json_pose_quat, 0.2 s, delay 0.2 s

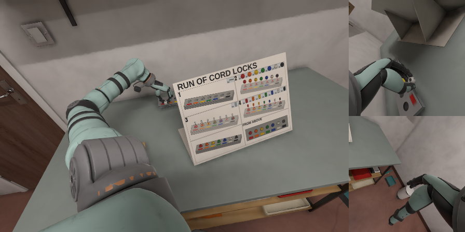R 429 -185 278, 0 0 -100, 100 0 0, 81, tips 13 -10 103, 18 89 104, 3 90 105. L 292 651 65, -1 -1 -100, -91 42 1, 12, tips 12 -27 104, 20 -53 105, 6 -51 105. Base. Head 62 39. Camera 107 77 514, 26 68 -68, 88 -46 -13
{"right": {"position": [0.429, -0.185, 0.278], "rotation": [0.000, -0.707, -0.707, 0.001], "gripper": 0.081, "thumb": [0.013, -0.010, 0.103], "index": [0.018, 0.089, 0.104], "middle": [0.003, 0.090, 0.105]}, "left": {"position": [0.292, 0.651, 0.065], "rotation": [0.008, 0.538, -0.843, 0.000], "gripper": 0.012, "thumb": [0.012, -0.027, 0.104], "index": [0.020, -0.053, 0.105], "middle": [0.006, -0.051, 0.105]}, "base": [0.000, 0.000, 0.000], "head": [1.091, 0.688]}

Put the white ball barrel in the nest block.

{"left": {"position": [0.389, 0.653, 0.065], "rotation": [0.001, 0.594, -0.804, 0.000], "gripper": 0.011, "thumb": [0.013, -0.028, 0.104], "index": [0.020, -0.052, 0.105], "middle": [0.005, -0.050, 0.105]}, "head": [1.089, 0.687]}
